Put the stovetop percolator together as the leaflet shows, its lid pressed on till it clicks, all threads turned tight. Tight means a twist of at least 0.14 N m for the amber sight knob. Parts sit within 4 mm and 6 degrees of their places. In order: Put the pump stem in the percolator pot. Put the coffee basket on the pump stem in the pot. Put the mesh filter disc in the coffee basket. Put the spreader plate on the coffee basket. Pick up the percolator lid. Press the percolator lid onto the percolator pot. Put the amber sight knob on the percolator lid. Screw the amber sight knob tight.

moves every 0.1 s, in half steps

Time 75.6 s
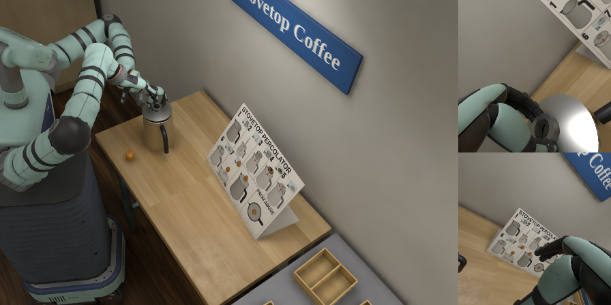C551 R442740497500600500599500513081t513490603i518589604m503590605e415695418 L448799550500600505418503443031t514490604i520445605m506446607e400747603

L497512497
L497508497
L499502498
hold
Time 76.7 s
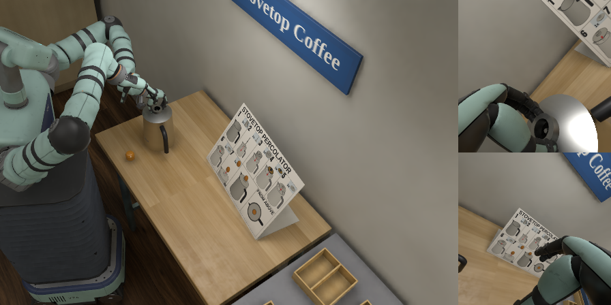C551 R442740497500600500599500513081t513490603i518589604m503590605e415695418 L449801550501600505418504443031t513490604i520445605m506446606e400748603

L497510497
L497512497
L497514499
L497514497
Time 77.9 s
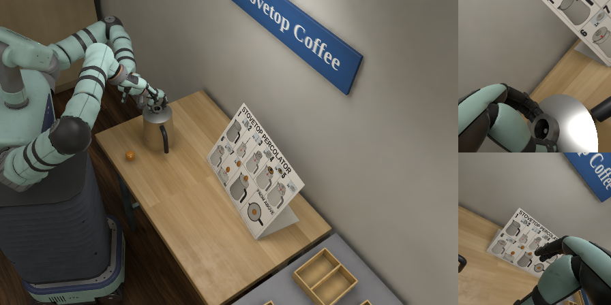C551 R442740497500600500599500513081t513490603i518589604m503590605e415696418 L449801550500600505418503443032t513490604i520445605m506446607e400748603

L497492497
hold
L497492497
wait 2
L497496497
L497498497t501479496m498514493
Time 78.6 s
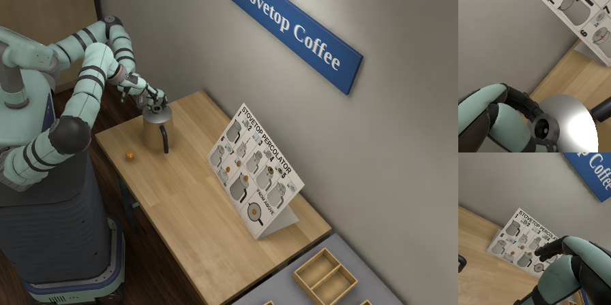C551 R442740497500600500599500513081t513490603i518589604m503590605e415695418 L448801550500600505418503443032t513490604i520444605m506446607e400748603

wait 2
Lt500489499i500503499m500507497
Lt500501500i501500500m501500500
Li500499500m501499500
Lt500502500i500498500m501499500
Lt500502500i499498500m500498500
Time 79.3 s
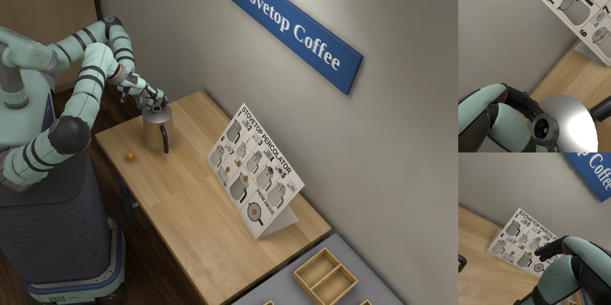C551 R442740497500600500599500513081t513490603i518589604m503590605e415695418 L448801550500600505418503443036t513492604i520442605m506444607e400748603

Lt500503500i500497500m500498500
L499498498t500506500i500490501m500488499
Lt500503500i500490500m500486498
Lt499500500i500492500m500489499
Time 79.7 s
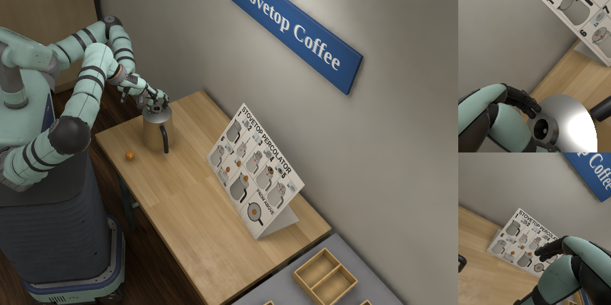C551 R442740497500600500599500513081t513490603i518589604m503590605e415695418 L448802550500600505418503443051t513496604i520433605m506432606e400748603

Lt499496500m500496499
Lt500495500
hold
Lt500498500
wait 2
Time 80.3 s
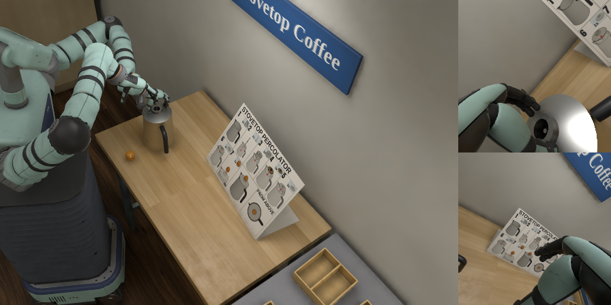C551 R442740497500600500599500513081t513490603i518589604m503590605e415695418 L448802550500600505418503443049t513492604i520431605m506430605e400748603

L497480499
L497464497500504500500t500497500i500502500m500502500
L496460495500512500500t500495500
L492464493498522501500t500490499i500505500m499505499
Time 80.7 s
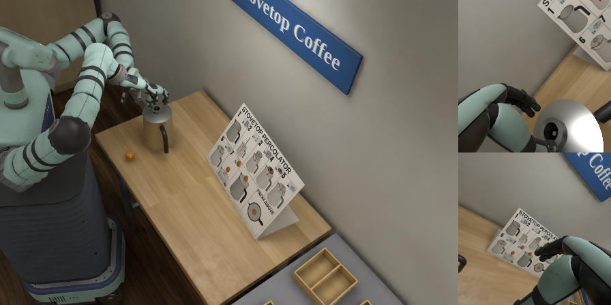C551 R442740497500600500599500513081t513490603i518589604m503590605e415695418 L448795550500600505414503449044t513488604i520432605m506432605e399745604

L484470485499530503500t500499500i500501500m500501500
L476478476499532503500t500502500i500499500
L471490469497534503500e488514512
L470500468497534503500e489522514
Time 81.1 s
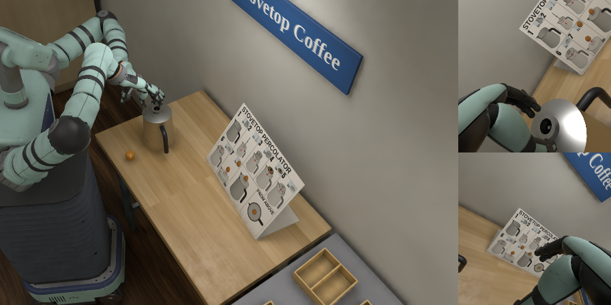C551 R442740497500600500599500513081t513490603i518589604m503590605e415695418 L443792545499600503404500472043t513488604i520433605m506433605e395746607

L471508469497534503500
L469512470498534505500
L469514470499534503500
L471516469499534503500
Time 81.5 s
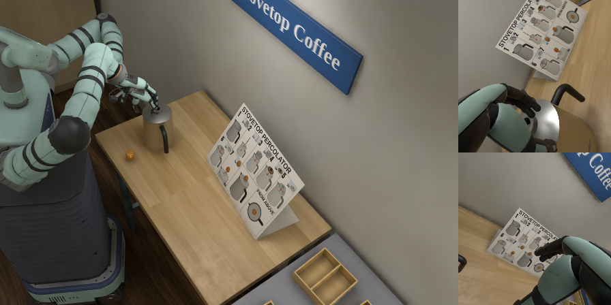C551 R442740497500600500599500513081t513490603i518589604m503590605e415695418 L436795538498600503400498499043t513488604i520432605m506433605e394750609

L471516469498534505500
L472518471498534505500
L474520472500534504500
L474522472500534504500
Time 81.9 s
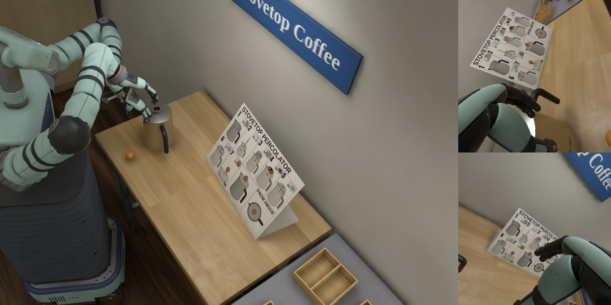C551 R442740497500600500599500513081t513490603i518589604m503590605e415695418 L431800532495600504403494525043t513488604i520432605m506433605e393755609

L475526474500536504500
L477528478500536504500
L479530479501534502500
L482532480502534504500
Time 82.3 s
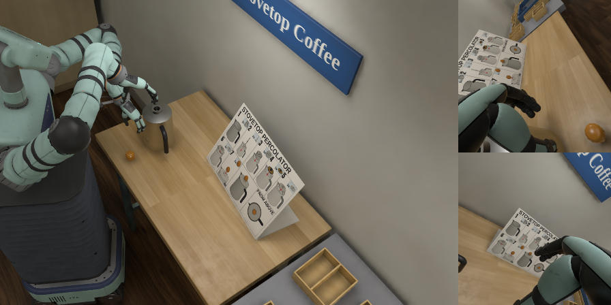C551 R442740497500600500599500513081t513490603i518589604m503590605e415695418 L426807527494600506414491550043t513488604i520432605m506433605e392762609

L483534481500534504500
L484536485500534504500
L487538486502534504500
L488538488503534503500
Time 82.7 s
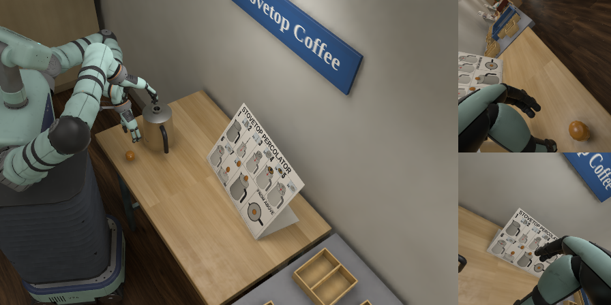C551 R442740497500600500599500513081t513490603i518589604m503590605e415695418 L423816525492599509431488571043t513488604i520432605m506433605e391769609

L489538490503534503500
L491538491501534502500
L494540492501534502500
L495540494503534503500e500530491
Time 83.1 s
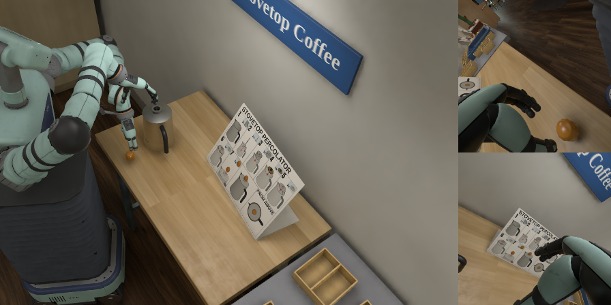C551 R442740497500600500599500513081t513490603i518589604m503590605e415695418 L422826523493599513452486587043t513488604i520432605m506433605e391775608

L494538496503532503500
L497532497503528501500
L498524496503522501500
L497516497503514501500
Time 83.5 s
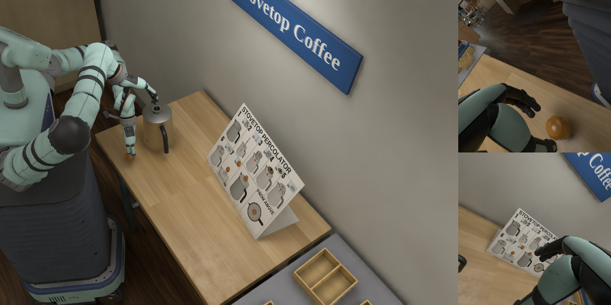C551 R442740497500600500599500513081t513490603i518589604m503590605e415695418 L421833523494599516470483594043t513488604i520432605m506433605e391779606

L497506499502508499500
hold
hold
hold
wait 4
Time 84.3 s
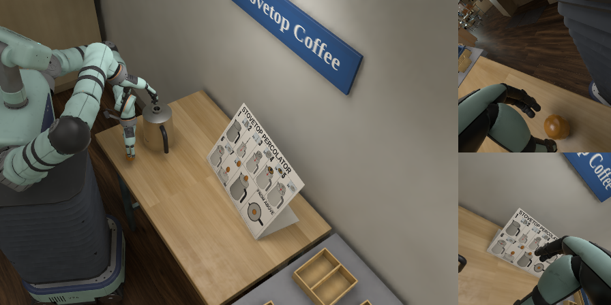C551 R442740497500600500599500513081t513490603i518589604m503590605e415695418 L421834523495599516472483595043t513488604i520432605m506433605e392780605

L496510495
L492524493
L493532494
L497534497
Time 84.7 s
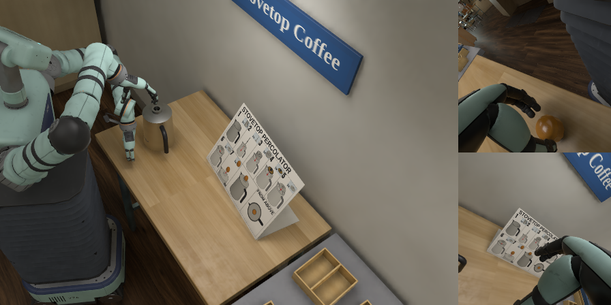C551 R442740497500600500599500513081t513490603i518589604m503590605e415695418 L420840522495599516472483595043t513488604i520432605m506433605e391783604

L497528497
L497520497
hold
hold
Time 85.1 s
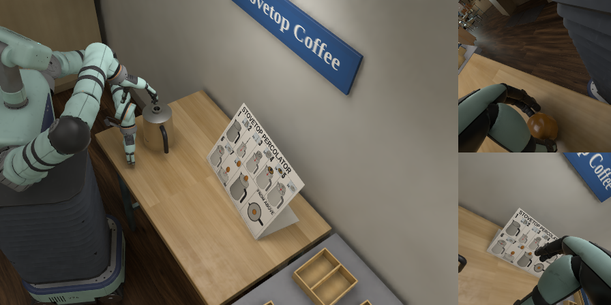C551 R442740497500600500599500513081t513490603i518589604m503590605e415695418 L420844522495599516472483595043t513489604i520432605m506433605e390786603

hold
Lt500495500i500505500m500505500
hold
Lt500495500i500505500m500505500
Lt500496500i500505500m500505500
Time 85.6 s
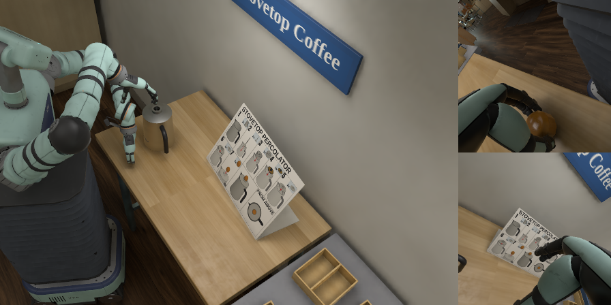C551 R442740497500600500599500513081t513490603i518589604m503590605e415695418 L420843522495599516472483595034t513484604i520437605m506438605e390786603

Lt500496500i500505500m500505500
Lt500501500i500505500m500499500
Lt500496499i500501499m500501499
Lt500489498i499502499m499504498
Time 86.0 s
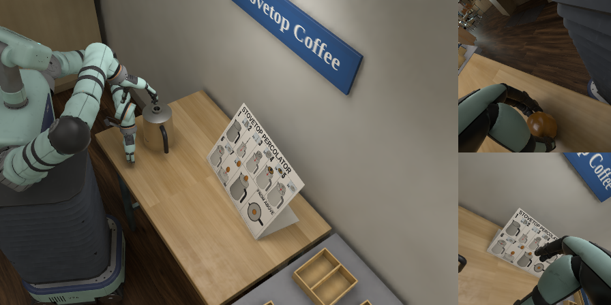C551 R442740497500600500599500513081t513490603i518589604m503590605e415695418 L420843522495599516472483595033t513484604i520440605m506439605e390786603

Lt501484497i499504499m499507498
Lt501487497i499506499
Lt501487498i499507499
Lt501488498m500507498
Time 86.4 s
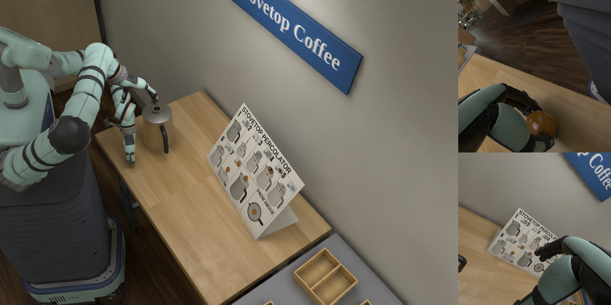C551 R442740497500600500599500513081t513490603i518589604m503590605e415695418 L420843522495599516472483595030t513482604i520439605m505439605e390786603

hold
hold
L500480500500490500500
L500458500500478500500
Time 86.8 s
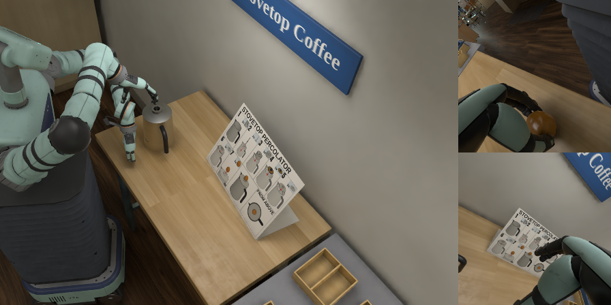C551 R442740497500600500599500513081t513490603i518589604m503590605e415695418 L421841522494599516467483593030t513482604i520439605m505439605e390785604

L499438498500456500500
L499422498500432500500
L500414500500418500500
L501412502500412500500
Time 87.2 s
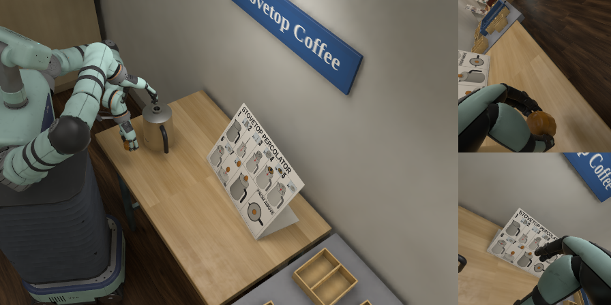C551 R442740497500600500599500513081t513490603i518589604m503590605e415695418 L421824522487599511424483563030t513482604i520439605m505440605e392778605

L505410506500410500500
L511410510500410500500
L516412515501410502500
L521414521501410502500
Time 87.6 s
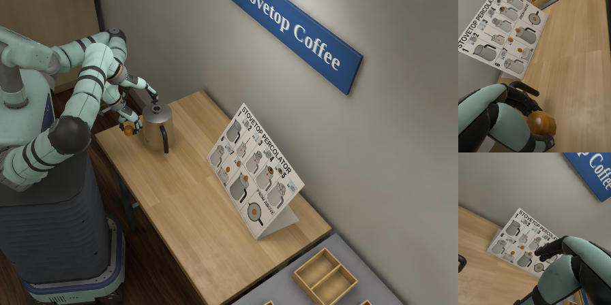C551 R442740497500600500599500513081t513490603i518589604m503590605e415695418 L424805525483599499401483501030t513482604i520439605m505440605e403760601

L530420532503410501500t500487498
L536430541503410501500
L545444550501410502500
L553456557501410502500
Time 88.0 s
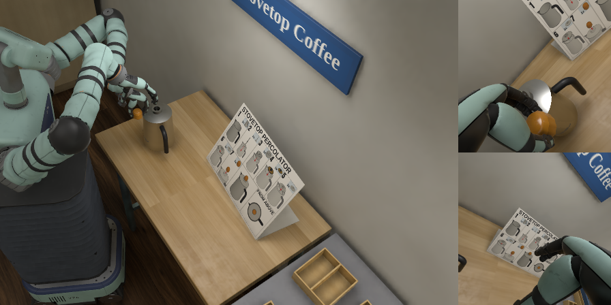C551 R442740497500600500599500513081t513490603i518589604m503590605e415695418 L433791535487598489424483438030t513482605i520439605m505440605e404737597

L555468558503410501500e488406473
L555480558503410501500e481368445
L551498554501416502500e485368419
L543512546502424499500e497400407
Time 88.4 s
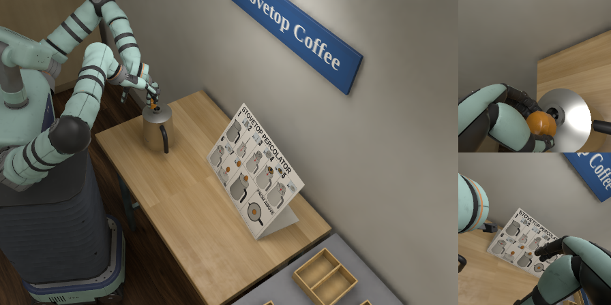C551 R442740497500600500599500513081t513490603i518589604m503590605e415695418 L445790547494598483477482404030t513482605i520440605m505440605e401712586

L528520531503442497500e508434411
L514522516501460497500e512460424
L505512506501478497500e510482454
Le505498482
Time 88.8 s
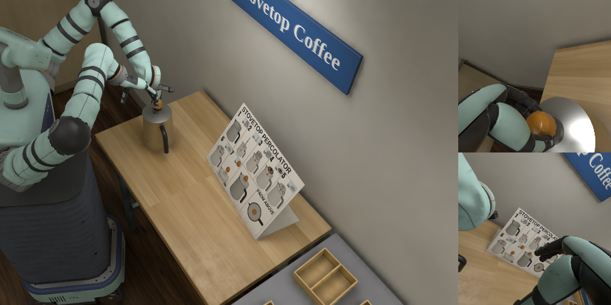C551 R442740496500600500599500513081t513490603i518589604m503590605e415695418 L448794550501599483503483402030t513482605i520440605m505440605e402702571

hold
hold
hold
Lt499487497
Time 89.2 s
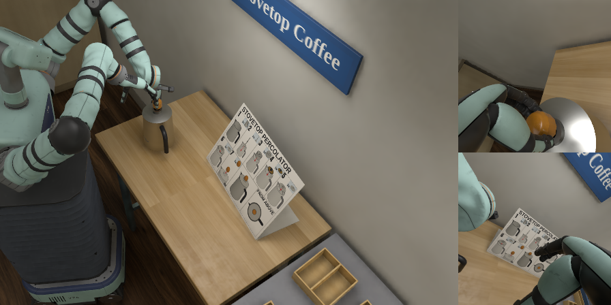C551 R442740497500600500599500513081t513490603i518589604m503590605e415695418 L448794550501599483502483401030t513482605i520440605m505440605e402702571

L497498499
L494500496504500498500e503494483
L491502495505500498500e504488470
L494504496e504494476
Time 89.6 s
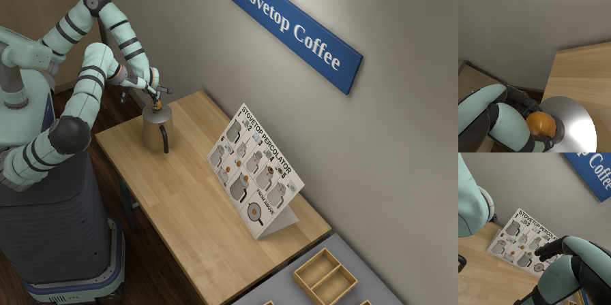C551 R442740497500600500599500513081t513490603i518589604m503590605e415695418 L447795550502599485502485401030t511482605i520440605m505439605e402700568

L497506497
L497506499
L498506501
hold
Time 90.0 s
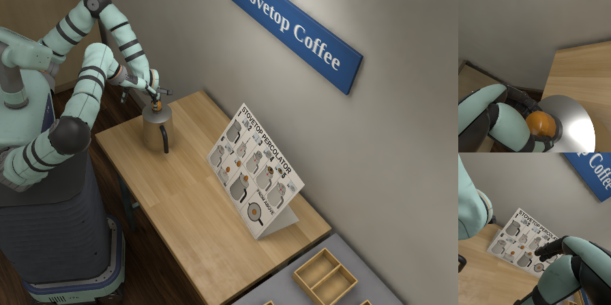C551 R442740497500600500599500513081t513490603i518589604m503590605e415695418 L447796550502599485502485401030t511483604i520440605m505440604e403701566

Lt502487497m500506499
L497502499
hold
Lt502484496i499508498m500507498
Lt503475492i499512497m500512497
L497504499500504500500t503472490i499514496m500513496
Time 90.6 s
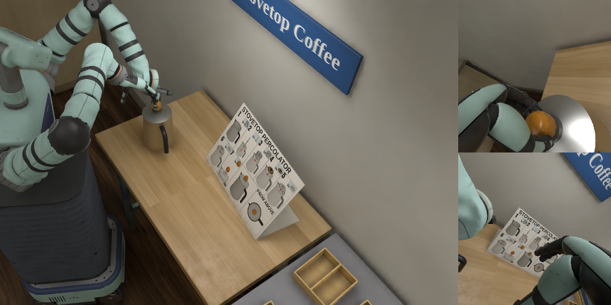C551 R442740497500600500599500513081t513490603i518589604m503590605e415695418 L447796550502599486502486401029t512482604i520440605m505440605e403701566

L497504499500522500500t503471490i499515496m500514496
L499504498500548500500i498515496
L499504498498578501500
L498504496498600501500
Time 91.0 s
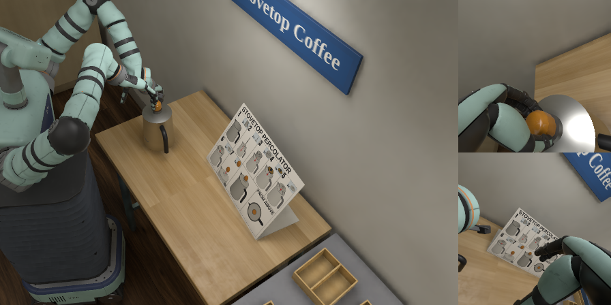C551 R442740496500600500599500513081t513490603i518589604m503590605e415696418 L447797549495599487458486410029t512481604i520440605m505440605e400702573

L498506496498608501500e472548603
L498504495498610501500
L496504495498610501500
L496504495498610501500
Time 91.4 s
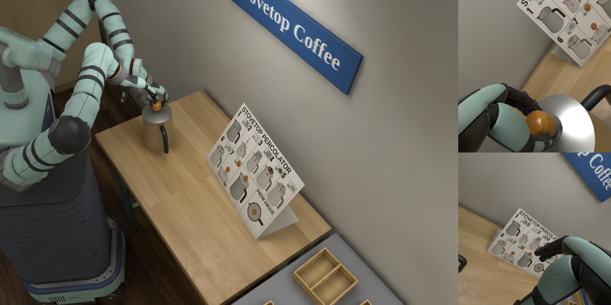C551 R442740497500600500599500513081t513490603i518589604m503590605e415696418 L447797549486599495405486471029t512481604i520440605m505440605e392711594

L494504496498610501500
L493504494498610501500
L492506497498608501500
L493506499498608501500
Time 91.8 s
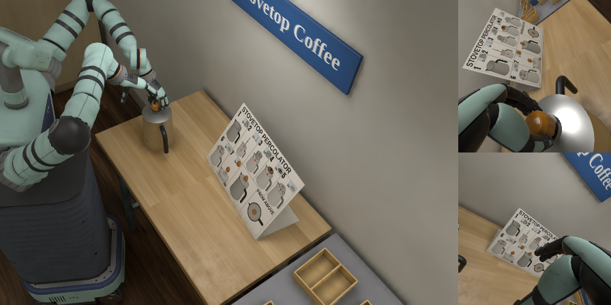C551 R442740497500600500599500513081t513490603i518589604m503590605e415696418 L447797549487599507415485550029t511481604i520440605m505440605e385720605

L493506499499608503500
L493506499501608502500
L494506501498610501500t505472490m500515495
L494504501499612503500e546538486
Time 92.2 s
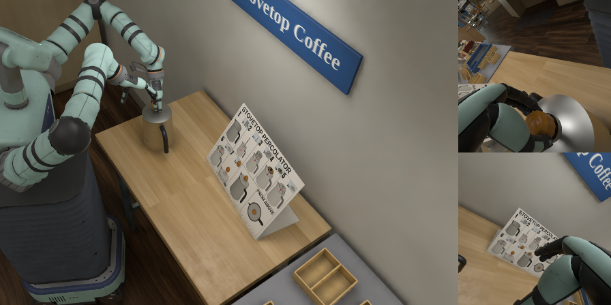C551 R442740497500600500599500513081t513490603i518589604m503590605e415696418 L447797549497599514480486597029t511481604i520440605m506440605e388730608

L494504501501612502500
L494504501501612502500
L493504503501610502500e558522463
L495504502501608502500e554514455
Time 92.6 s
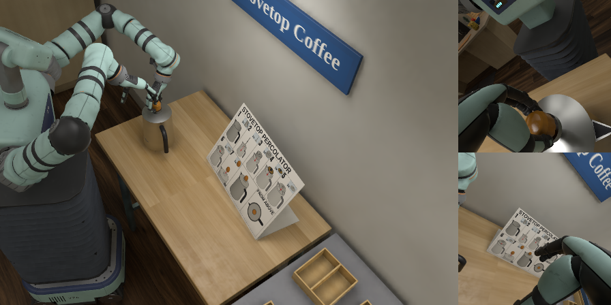C551 R442740496500600500599500513081t513490603i518589604m503590605e415695418 L447797550508599512559486580029t512482604i520441605m506440605e399735601

L496504502501590502500
L496504502503566501500e528534480
L495504504502538499500
hold
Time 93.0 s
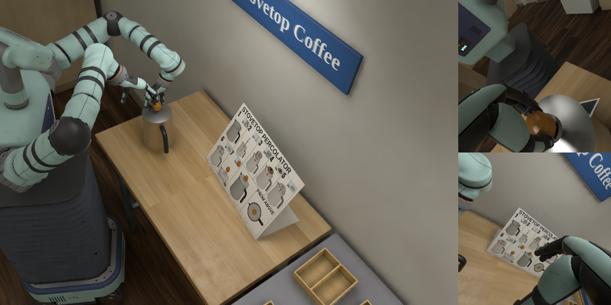C551 R442740496500600500599500513081t513490603i518589604m503590605e415696418 L447797549512599508586486549029t512482604i520441605m506441605e405739597

Lt505470489
hold
hold
L496500502e503516501
L496496502t504476493i499511498m499511497e503526503
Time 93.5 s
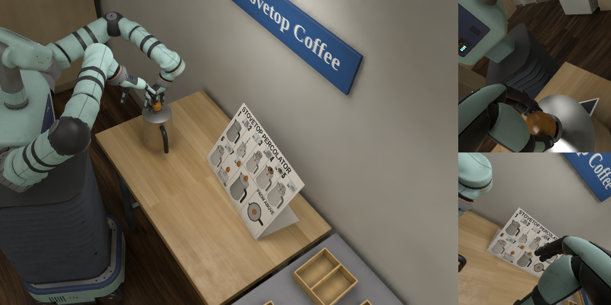C551 R442740496500600500599500513081t513490603i518589604m503590605e415695418 L447797549512599508586486549029t512482604i520441605m506441605e405740597

L497496503t501490498i499504499m500504499e504518500
Lt500501500i499500500m500500499
Lt499501500i500499500m500499500
Lt500501500i500499500m500498500
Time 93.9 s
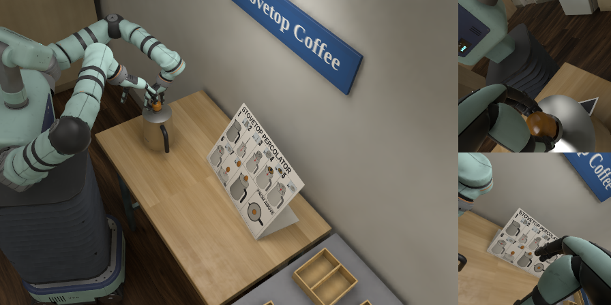C551 R442740497500600500599500513081t513490603i518589604m503590605e415695418 L447797550512599508586486549033t512485604i519440605m505439605e405742597

Lt500501500i500498500m500498500
Lt500504500i500495500m501495500
Lt501505500i500495500m500495500
Lt501503500
